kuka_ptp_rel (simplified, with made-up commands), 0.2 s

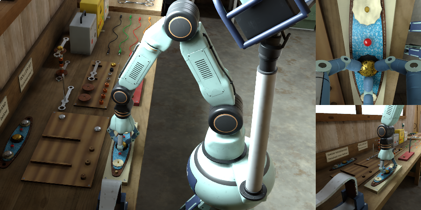R joints 14 17 131 5 24 -158, 327 -89 32, -1 0 -100, -77 64 1, 27, tips 0 -22 132, 19 10 132, -19 11 132. Torso joints 273. Base. Camera 379 1095 1090, -12 -80 -59, -99 9 8

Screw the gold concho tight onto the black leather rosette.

PTP_REL {A1 0.10, A2 -0.02, A3 0.05, A4 0.41, A5 -0.08, A6 21.73}
GRIP(12.8)
